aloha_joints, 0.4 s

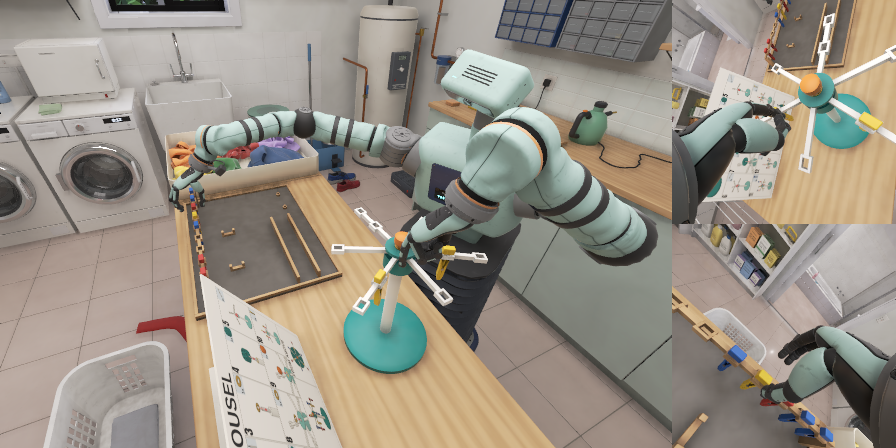R joints 89 84 -78 58 106 -66 42, 624 -573 128, 0 1 -100, 91 -42 0, 42, tips 13 12 105, 17 67 106, 3 67 105. L joints 111 45 -51 61 145 -131 34, 564 123 306, -15 27 -95, -47 83 31, 0, tips 28 -65 79, 24 -92 102, 4 -34 54. Torso joints 199. Base. Camera 935 231 647, -61 -51 -60, -66 75 2
[1.941, 0.785, -0.887, 1.071, 2.533, -2.290, 0.601, 0.00, 0.028, -0.065, 0.079, 0.024, -0.092, 0.102, 0.004, -0.034, 0.054, 1.546, 1.461, -1.354, 1.019, 1.852, -1.152, 0.729, 0.52, 0.013, 0.012, 0.105, 0.017, 0.067, 0.106, 0.003, 0.067, 0.105, 0.199, 0.000, 0.000, 0.000]

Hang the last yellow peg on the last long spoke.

[1.941, 0.785, -0.887, 1.071, 2.532, -2.290, 0.600, 0.00, 0.028, -0.065, 0.080, 0.024, -0.092, 0.102, 0.004, -0.033, 0.055, 1.509, 1.457, -1.360, 1.038, 1.824, -1.107, 0.740, 0.36, 0.013, 0.021, 0.105, 0.017, 0.062, 0.106, 0.003, 0.062, 0.105, 0.199, 0.000, 0.000, 0.000]
